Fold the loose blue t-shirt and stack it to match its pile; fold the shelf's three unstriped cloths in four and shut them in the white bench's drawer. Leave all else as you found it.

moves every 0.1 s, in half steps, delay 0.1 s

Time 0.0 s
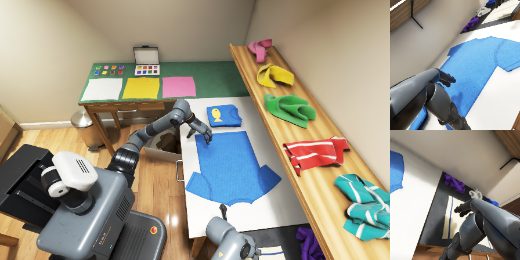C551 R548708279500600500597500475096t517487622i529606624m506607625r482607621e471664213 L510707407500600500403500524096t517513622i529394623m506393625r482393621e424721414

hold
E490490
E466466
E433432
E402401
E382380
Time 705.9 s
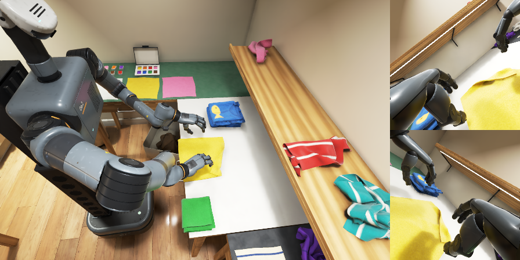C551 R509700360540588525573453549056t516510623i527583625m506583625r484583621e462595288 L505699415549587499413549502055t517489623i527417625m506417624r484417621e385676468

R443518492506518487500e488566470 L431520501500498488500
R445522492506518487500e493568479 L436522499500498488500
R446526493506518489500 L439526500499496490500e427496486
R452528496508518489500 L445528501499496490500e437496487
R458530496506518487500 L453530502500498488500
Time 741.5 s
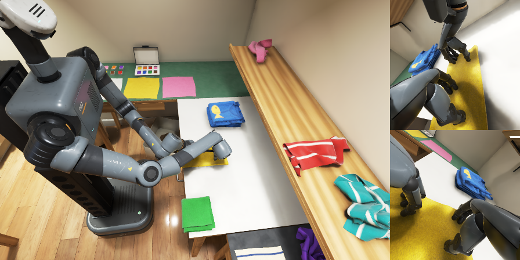C551 R536722393500600500522500598050t517513624i527580624m506580625r484580621e459653328 L500722388500600499421500439049t517486623i527421625m506420624r484420621e411678432

R501490496500506502500i500501500 L500490502500502500500e504500513
R501482492500512502500 L499480504502504498500t500501500i500499500e511498524
R501476492500514500500i500500501 L497472504502506498500m500499500e513494526
R499474492500516500500m500499500e487516478 L497470504502506498500t500499500
R497474490500516500500t499500500e485516478 L495474503502506498500
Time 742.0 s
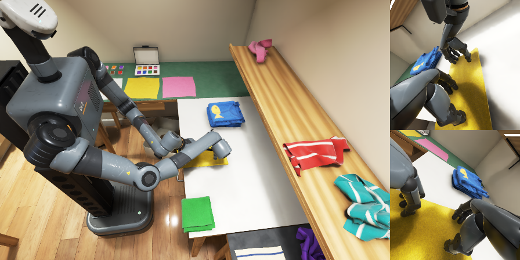C551 R536718392499600500530500595050t517514624i527581625m506581625r484580621e456656322 L500717389501600501419502442051t517488623i527420625m506420625r484420621e412677436

R497474492500518500500i500499500 L497476506503508496500
R499478490502518500500 L497480506501510494500t500499500e498498526
R498484488502518498500 L495486507501512494500e499498534
R496484487502520498500 L492488511501512492500e493500533
R494484485504522499500 L490488511501512492500
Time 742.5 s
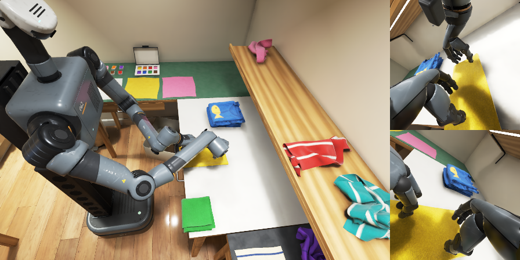C551 R535712389500600501546499589050t516514624i527580625m506580625r484580621e452660316 L499712391507600502414507449051t517487623i527420625m506420625r484420621e411677443

R492484483505522497500 L490488513501514490500
R491486481503522496500 L488488515501516490500
R489486480502522498500 L488488516501516490500
R487486480504522499500 L488490516501516490500
R487486478504524499500 L486490516501516490500
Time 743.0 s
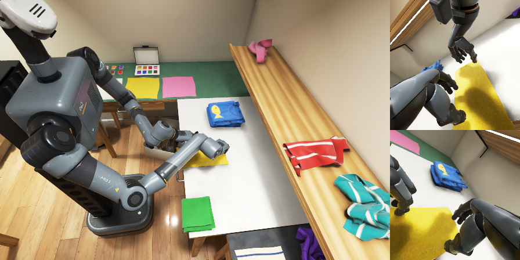C551 R533708384503600504564495577050t516514624i527580625m506580625r484580621e445666309 L497708395516599502409516462051t517487623i527420625m506420625r484420621e406677454

R485488478504524499500 L486490516499516490500
R483488479505524497500 L486494514500516488500
R481490479505526497500 L486496514502518488500
R478492483505526497500 L484496514502518488500
R476494485502526498500 L484498512502516488500
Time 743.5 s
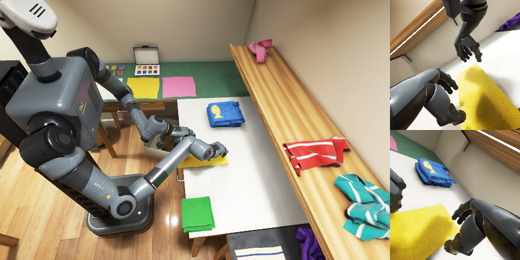C551 R529704378507599508580490559050t516514624i527580625m506580625r484580621e434672306 L493706399527596500406526478051t517487623i527420625m506420625r484420621e399675465

R474496486502526498500 L485500510500514486500
R471498490505524495500 L483502510498512484500
R467500491507518491500 L481504509496512483500e471484534
R461502493510512485500 L479506507496512483500
R448504493513508482500 L477508505496512481500
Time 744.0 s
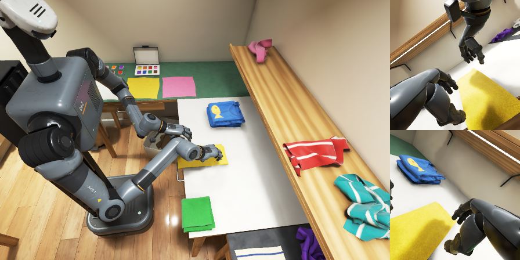C551 R521703375515598512590482540050t516514624i527580625m506580625r484580621e420678305 L489706402541591495409540490051t517487623i527420625m506420625r484420621e391671474

R439506492513504480500 L477508505496512481500
R431508489513502478500 L477508505496510481500
R425512488513502478500 L477510505496510481500
R425512490513504478500 L479512505496512483500
R426514492513504478500 L481512504496512483500
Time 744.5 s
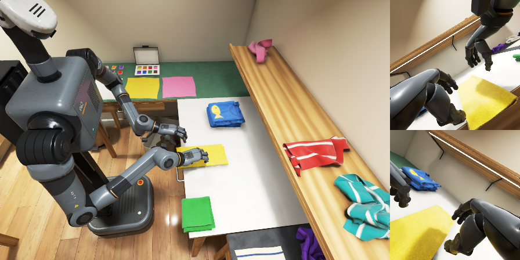C551 R503705372535591523585459532050t516514624i527580625m506580625r484580621e389681304 L483708402555582488417556498051t517487623i527420625m506420625r484420621e382668479

R430516493513502478500 L483514504496510481500
R441518492513502478500 L486516502496510483500
R451520491515504480500 L488518500496508483500
R462524495513502480500 L490524499496506481500
R472528500511498479500 L493532495496506481500
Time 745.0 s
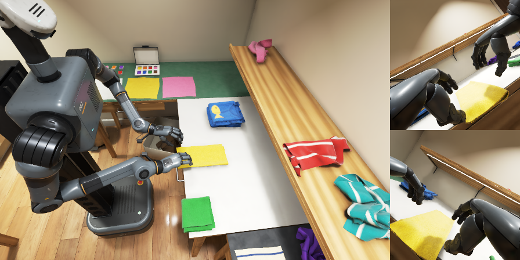C551 R487708370553578533576439522050t516514624i527580625m506580625r484580621e361676318 L479712403567571480428569503051t517487623i527420625m506420625r484420621e380667481

R477536503509496479500 L493538491494504483500
R481546507509494479500 L494542487496504483500e530512484
R482552512511494481500e505502523 L496542487496504483500e537512483
R484550512509494481500e515508506 L497538490496502483500e531514478
R488546511509494481500e521512497 L497532494498502486500
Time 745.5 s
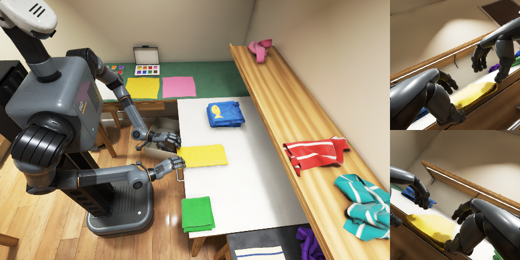C551 R482719373565563542561423519050t516514624i527580625m506580625r484580621e359675327 L478722400578558475441581503051t517487623i527420625m506420625r484420621e388670477

R491540509508496483500e526514489 L497524494498504486500
R493528507506496485500e526512483 L499514496498502488500
R497516506506496489500e523510483 L506506499499502494500
R506508503503498492500e522510485 L514502502
R520502503501498496500e524510487 L522500503500500500500
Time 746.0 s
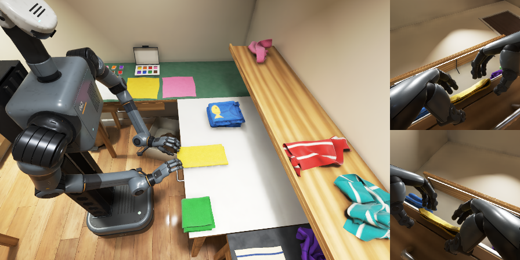C551 R480727375572549549549414515050t516514624i527580625m506580625r484580621e366678324 L478727398583549472450586502051t517487623i527420625m506420625r484420621e392672473

R530498504e527510494 L528498504
R534500505e526510500 L532498504
R530498504 L526496503
R516496502 L512498502
hold
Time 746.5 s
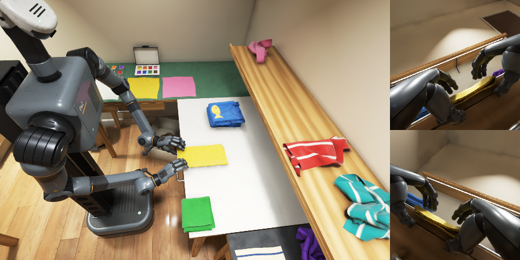C551 R488726376572549549548413516050t516514624i527580625m506580625r484580621e372680323 L485726399583549472450586502051t517487623i527420625m506420625r484420621e395672472

hold
hold
Rt500504500i500495500m500495500r500495500 L500498500t500495500i500505500m500504500r500505500
R500498500502502500500t500505500 L498496500m500505500
R498496500i499495500m500494500r500495500 L498496500498500500500t500495500i500505500m500505500r500505500
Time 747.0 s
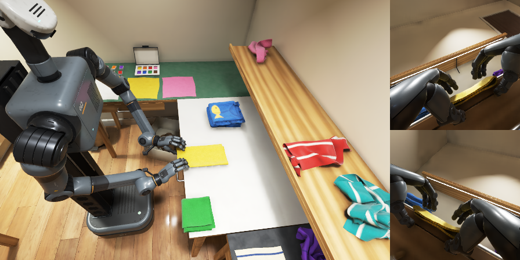C551 R488726376572549549548414516046t516515624i526578625m506577625r485578621e372680324 L485726399583549472450586502046t517485624i526422625m506421625r485422621e395671473

R496496499t500504500i499494500m500494500r500495500 L498496500t500496500i499506500m500505500r500505500
Rt500504500i499494500m500494500r500495500 L498496500t500496500i499506500m500505500r500506500
R498496498502500500500t500504500i499494500m500494500r500495500 L498496500498498500500t500496500i499506500m500505500r500506500
Rt500505500i499494500m500494500r500495500 L498496500t500496500i499506500m500505500r501506500
R498496500t500505500i499494500m500494500r500494500 L496496499t500496500i499506500m500505500r501506500
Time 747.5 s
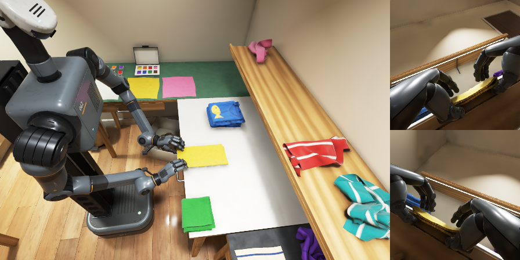C551 R487725375573548549548413514031t517521624i526569625m506568625r485570621e371680323 L484725399583548472450587500032t517479624i526431625m506429625r485431621e394672473

Rt500505500i499494500m500494500r500494500 L498496500t500496500i499506500m500505500r501506500
R498498500502502500500t500505500i499494500m500494500r501494500 L498496500t500496500i499506500m500505500r501506500
R498496500t500505500i499494500m500494500r501494500 L498496500498500500500t500496500i499506500m500505500r501506500
R498496500t500505500i499493500m500494500r501494500 Lt500495500i499507500m500505500r501506500
R498496500502500500500t500506500i499493500m500494500r501494500 L498498500t500495500i499507500m500505500r501506500
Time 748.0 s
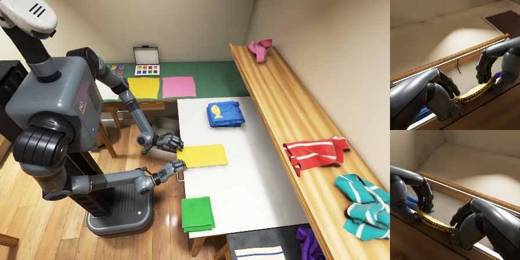C551 R487724375573548549548413513014t517528624i525560625m506559625r486561621e370680324 L484724399583548472450587500018t517473624i525440625m506437625r486440621e394671473

R498496500t500506499i499493499m500494499r501494500 L496496499t500495500i499507499m500505500r501506499
R498496500t500506500i499493499m500493499r501494500 L496496499498500500500t500495500i499507499m500505500r501506499
Rt500506500i499493499m500493499r501494500 L498496502t500495500i499507499m500505500r501506500
R498498498r501494499 Lt500494500m500505500
Rt501510497i499493498m500496498r500494499 Lt500493500m500506500r500504500
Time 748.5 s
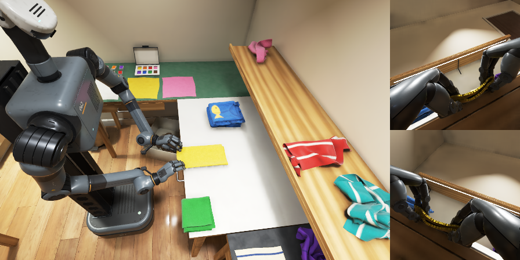C551 R486723375573547549548413512004t516532625i524553626m506553626r487552622e369679324 L483723399583547471450587499006t517468624i524448625m506444625r487449621e393671474

Rt503526490i499484493m500491495 Lt500496499m500506499
R500502500t505539482i498477489m500487493r500498500 Li500503499m500507499
Rt506543478i498475487m500485492 Lt501487496i499508497m500504498r500501500
Rt506542479 Lt503471490i499515494m500507496
Lt505459481i498522489m500510493
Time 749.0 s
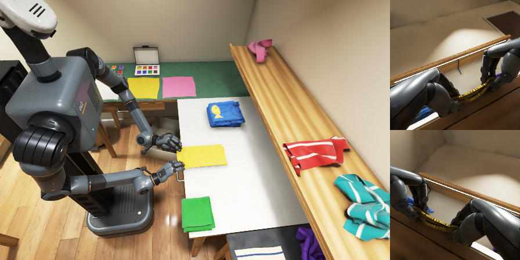C551 R486723375573547549548413512002t516534624i524551625m506553626r487548621e369679324 L483723399583547471450587499003t517469625i524450625m506448626r487452621e393671474

Lt506456478i498524488m500512493
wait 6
L502502500
hold
hold
R502492500501502504500 L502494500499498504500
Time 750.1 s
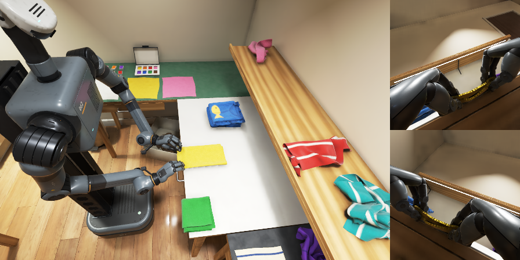C551 R486723375573547549548413512001t516534624i524552625m506553626r487548621e369679324 L483723399583547471450587499000t517465624i524448625m506449625r487452621e393671474

R504484501501502508500 L504486501499496508500
R504480503499502510500 L504482501499496510500
R506478503498504512500 L504480499498498512500
R506476501498504512500 L506476499498496512500
R508476501498504512500 L508476499498496512500
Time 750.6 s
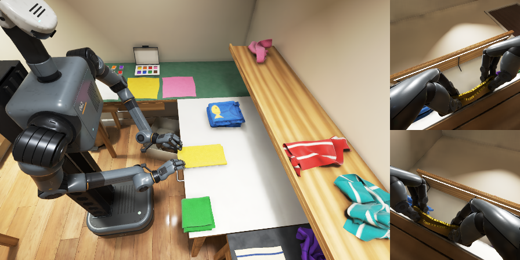C551 R487719376570554547556418511001t516534624i524551625m506553626r487548621e365678325 L484719399580554473443582496000t517465624i524448625m506449625r487452621e390670476

R510476501498504514500 L510476499498496512500
R512474502498504514500 L512474500498496514500
R514472502498504514500 L512474500498496516500
R514472502500504516500 L514474502498494516500
R514472504500504516500 L516474502498496516500
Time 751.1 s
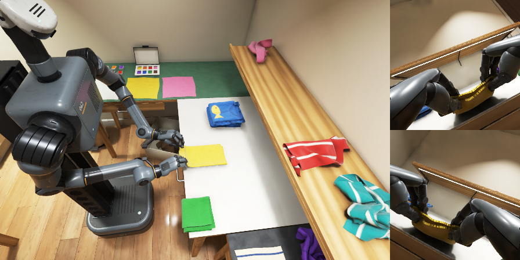C551 R490712376563564544567426510001t516534624i524551625m506553626r487548621e364677328 L487712400573564475433573492000t517465624i524448625m506449625r487452621e387670477

R518472504498502518500 L520472501496498516500
R524472503498500518500 L522472501496500518500
R528472502500500518500 L526472502498500518500
R530472502499500520500 L530470504498500518500
R532472504497498520500 L532472504497500520500
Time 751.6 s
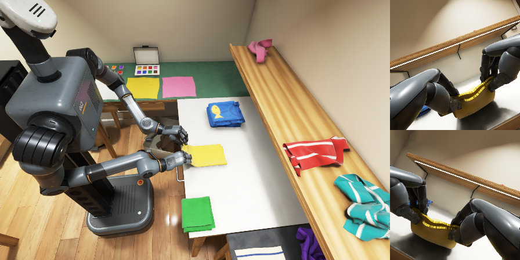C551 R496705377552574543579439510001t516534624i524551625m506553626r487548621e370679327 L493705400561574473422561489000t516465624i524448625m506449625r487452621e388669478

R534476505497498520500e553518479 L534478505497500520500
R534480505499500520500e560518472 L534482505497500520500
R536484505499500520500e567514465 L536484505497500520500
R538486505497500520500e576510464 L538486505497500520500
R538488503497500520500e580506464 L538490505497500522500
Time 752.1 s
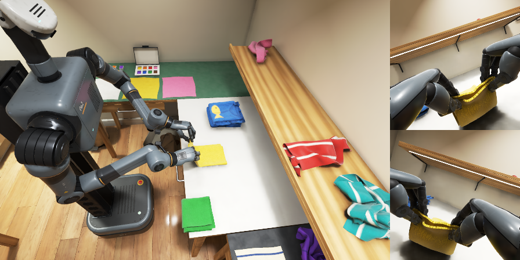C551 R505700378536583542589456512001t516534624i524551625m506553626r487548621e387684319 L502700401546583470411545488000t516465624i524449625m506449625r487452621e399665480

R538490505497500520500e581502467 L538492505499500522500
R538492505497500520500e583496469 L538492505499500520500
R538494505497500522500e582490473 L538492505497498520500
R536496503497500520500e575488486 L536494505497498520500
R536498503497500520500 L536498505499500520500
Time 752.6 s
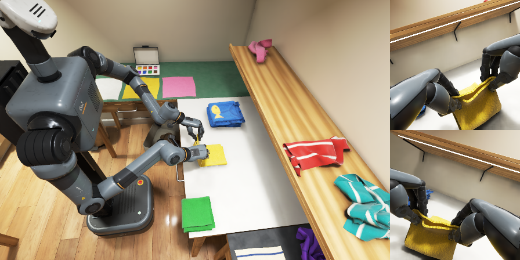C551 R515698380519590539596474512001t515534624i524550625m506553626r487548621e409682312 L512698403529590468404526486000t516466624i524449625m506449624r487452621e413658481

R534502505497500520500 L534504505499500520500
R532506504498500518500 L534506505497500520500
R532510504498500518500 L531508506498500518500
R530510504498500518500 L529510506498500518500
R530510504498500518500 L530512504498500518500
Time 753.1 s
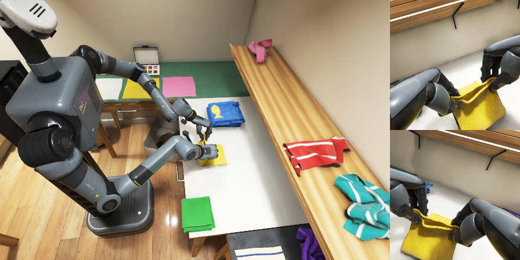C551 R523700381502593537599492513001t515533624i524550625m506553626r487548621e424679316 L520700404512593466401508486000t516466624i524449625m506449624r487452621e424652478

R528512504498500516500 L530512504500500516500
R526514503498500516500 L528512504500500516500
R526514503498500516500 L526512503498500516500
R524514503498498514500 L524514503498500514500e529482482
R522514503498500512500 L522516505500500512500
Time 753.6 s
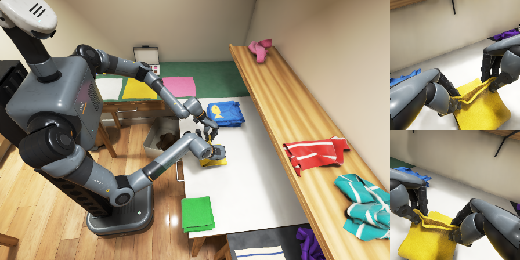C551 R531704382488593534599508513001t515533624i524550625m506553626r487548621e435674320 L527704405497593463401492487000t515466624i524449625m506449624r487452621e432647473

R520516503498500512500e533480507 L522514503500500512500
R518516502498500512500e534480501 L518514502498498512500
R516514500499500510500e531480498 L516514502499498510500
R514510502499500508500e526480500 L514512502499500508500
R508506501499500506500e516488500 L508506501
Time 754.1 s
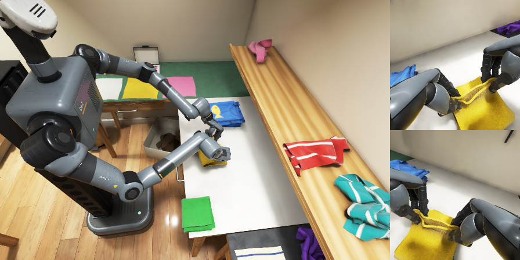C551 R535708382477592533597520513001t515533624i524550625m506552626r487548621e443668321 L532709405487592462403481486000t515466624i524449625m506449624r487452621e438645468

L502500502500500502500
hold
L500498500
hold
R502500500
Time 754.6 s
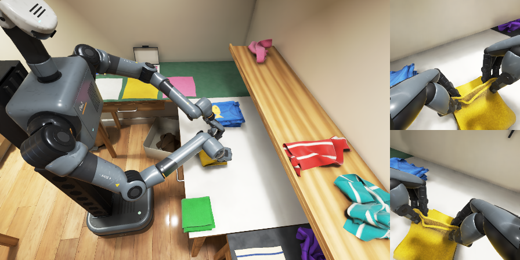C551 R536709382476591533597521512001t515533624i524550625m506552626r487548621e444668321 L533709406486591462403479487000t515466624i524449625m506449624r487452621e438645467

R506504501502500502500 L504504501500500502500
R508508501501500506500 L508508501499500506500
R510512501499500508500 L512512502499500508500
R514514502499500508500 L514514502499500510500
R514518502499498508500 L514514502499500510500
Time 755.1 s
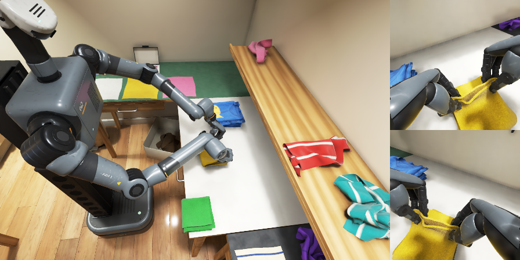C551 R538711383472590533596526512001t515533624i524550625m506552626r487548621e448665324 L535711406481590461404475487000t515466624i524449625m506449624r487452621e441644463

R512518502499498508500 L512516502499502508500
R510518501499500508500 L512518502499502506500
R508516501499500506500e518482504 L510518503501500506500
R506514501499500504500e516482498 L508516501501498506500
R506512499499500504500e514484502 L504512501499500504500
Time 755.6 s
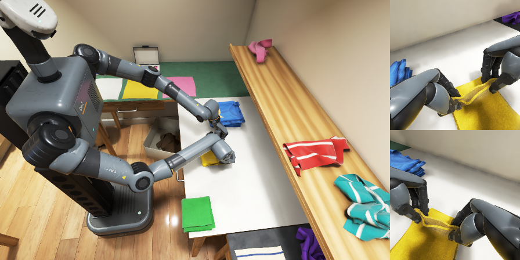C551 R541716383465588532594532513001t515533624i524550625m506552626r487548621e453660326 L538716406474588461406467487000t515466624i524449625m506449624r487452621e445644455

Re508492501 L502506500
R500502500
hold
hold
hold
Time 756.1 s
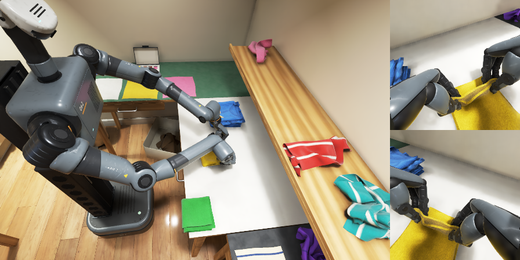C551 R541717383464588532593534513001t515533624i524550625m506552626r487548621e454659326 L538717406473588460407466488000t515465624i524449625m506449624r487452621e445644454

R502498498501500494500i498477488 L502500502501500494500t507458479
R502498498502500488500t505532486i499485493m500492495r500506501 L501500504502500488500t506468486i499516493m500504497r500494501
R500498498502500484500t503507497i501510501m500510499r499515501 L501500504502500486500t503493496i501494500m500488500r499485501
R502498498502500484500t502485499i502524501m500523500r497529500 L502498502502500484500t502517500i502477501m500478501r497468502
R502498498502500486500t502478500i503528500m500527500r498525500 L504500503502500484500t502524500i503472499m500475500r498476500
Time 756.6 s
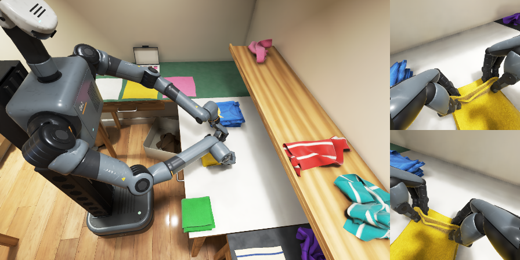C551 R542717383474591533596523513009t517535623i525559626m506562625r486562622e450663323 L539717407483591462404476487008t516465623i524442626m506439625r486437623e443646458

R504498501502500486500t501475500i502523498m500520499r499514499 L504500501500500486500t501526500i503474498m500481500r499487499e490504517
R504500501502500484500t500488500i501511499m500509499r499508499 L504500501500500486500t500512499i501488498r499494498
R504498501502500484500t500497500i500503500m500502500 L504498501502500484500t500502500i500497500
R504498501502502486500 L504496499502500484500
R506496501502500486500i500499500m500499500r500501500 L506496501502500486500
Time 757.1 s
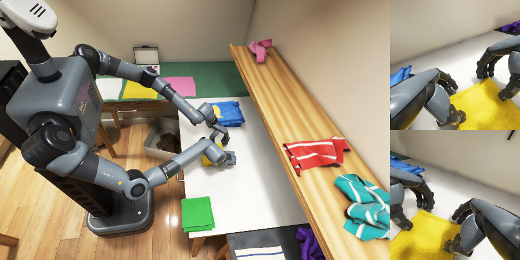C551 R544716383487593535599509513051t517513624i527581625m506581625r484580621e446666321 L541717407496593464401491487051t517487624i527419625m506420625r484420621e440648462

R506496501502500486500 L508498501502500486500t500499500
R508496501502500484500 L508496501502500484500
R508496501502500484500 L506496499500500484500
R504494501502500486500 L504494501500500486500
R504488501502500488500 L504488499502500488500
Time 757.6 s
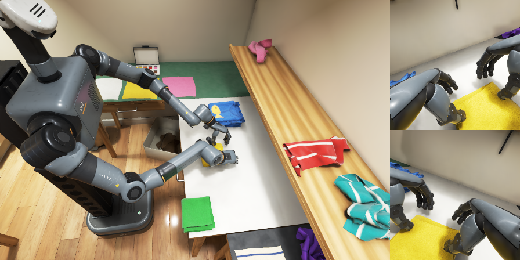C551 R546715383500593536599495514050t517513624i527580625m506580625r484580621e443669319 L543715408509593465401505487050t517486624i527420625m506420625r484420621e436651463

R504484499501500490500 L504486501501500490500
R504478499501500492500 L504478501499500492500
R502470500501500494500 L502470500501500494500
R502462500501500494500 L500462500501500494500
R502460500501500494500 L500460500501500494500e500488518
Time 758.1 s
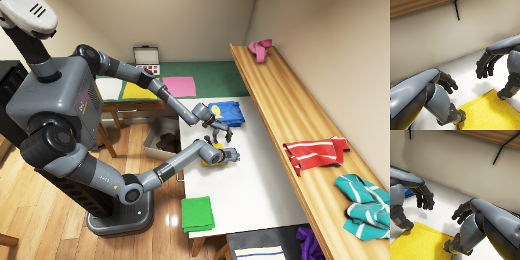C551 R547708383507593537598487514050t517513624i527580625m506580625r484580621e442670318 L544708408516593466402512487050t517486624i527420625m506420625r484420621e435652465

R500474500501500496500 L500476500501500496500
hold
L502500500
hold
hold
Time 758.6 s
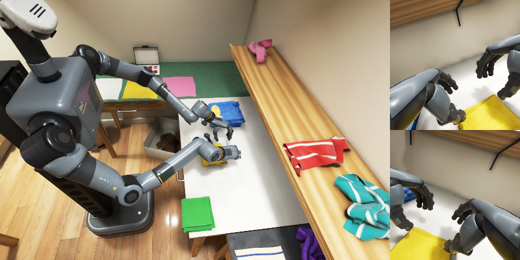C551 R548705383508592538598486513050t517513624i527580625m506580625r484580621e441670317 L545705408518592466402514487050t517486624i527420625m506420625r484420621e435651467

hold
L498498500
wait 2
R497496494498498500500 L494500497502502500500t500503500i500497500m500497500r500497500
R492494485496496497500 L491500495504504503500t500505500i500495500m500495500r500495500
R489492478494496497500 L489500492506504503500m500496500
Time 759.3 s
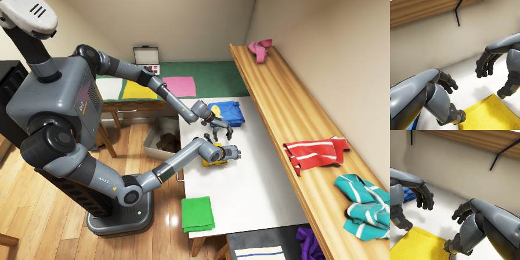C551 R547704382508593536598485515050t517513624i527580625m506580625r484580621e441670315 L544705407517593467402513488054t517488624i527417625m506417625r484418621e435650467

R487490474492496497500 L487500490508504503500
R487488474490494497500 L485502490510506503500
R488488472490494497500 L485502488509506505500
R486488470490492497500 L484504488509506505500
R484486468490492497500 L484504486509508505500
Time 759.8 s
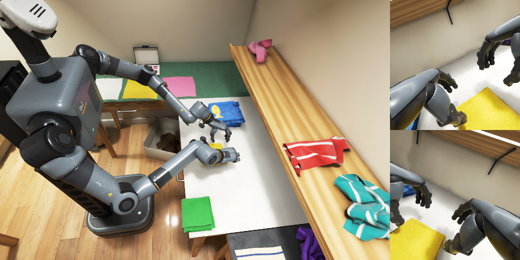C551 R543701374510595529596483522050t517513624i527580625m506580625r484580621e438670308 L539706405512596475401510494059t517491624i527415625m506415625r484415621e436649467

R482486467490492497500 L484504486511508506500
R482486467490494497500 L484506484512508504500
R482484465493496495500 L484508484512508504500
R483484463493496495500e485492462 L484508484511508506500
R483482463492496497500 L483508479511506506500
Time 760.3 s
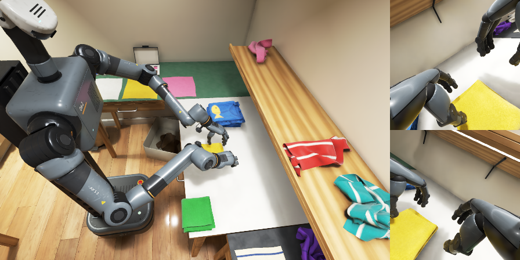C551 R539697364513597522594481528050t517513624i527580625m506580625r484580621e435669299 L535708401506599484400506503059t517491624i527415625m506415625r484415621e438647466

R483484463492498497500 L483508477512506504500
R482484465493498495500 L483512476512508504500
R482484467493498495500 L483516476512508504500
R482482471492496497500 L487516480512506504500
R479482473492496497500 L490516485512506504500
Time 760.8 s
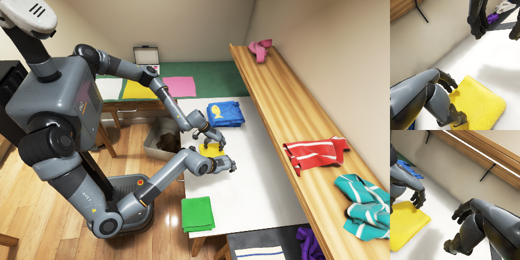C551 R534693354517597515592479532050t517513624i527580625m506580625r484580621e430667290 L530712395501600495401502510059t517491624i527415625m506415625r484415621e440647461

R479482475495498495500 L495518489508504501500
R479486479495498495500 L499520496504504501500e505498491
R478484483495496495500 L498522500
R480486485497496495500 L500520500
R482488487497498495500 L498520500
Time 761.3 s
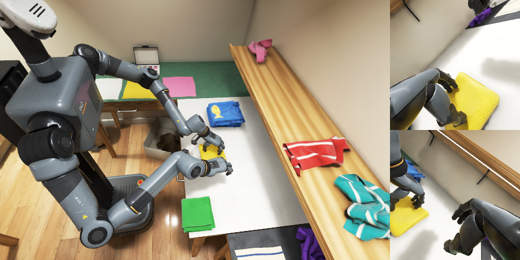C551 R528688348521597511590476536050t517513624i527580625m506580625r484580621e424666284 L530717393500600499401500513059t517491624i527415625m506415625r484415621e441648458

R483490490496498497500 L500516500
R491494495 L500510500
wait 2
R500500500
Lt500501500
L500502500502500500500
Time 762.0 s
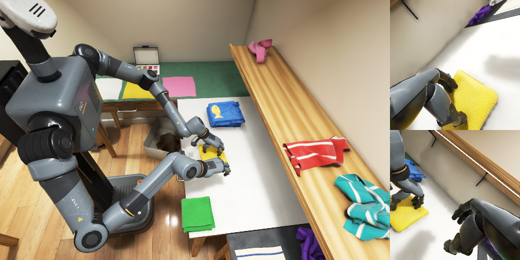C551 R526687347522597509590476537050t517513624i527580625m506580625r484580621e422666282 L530719393500600499401500513059t517491624i527415625m506415625r484415621e441649457

Lm500499500
L500504500
hold
L500502502t499501500
hold
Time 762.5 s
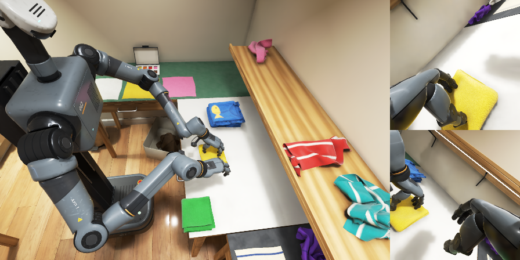C551 R526687347522597509590476537050t517513624i527580625m506580625r484580621e422666282 L530720393500600500401500513060t516492624i527415625m506415624r484415621e441649457

hold
L500504500
Li500501500
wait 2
L495502503t500500499
L486504510
L478504515
R500498502 L473502519t500501500
L471504522
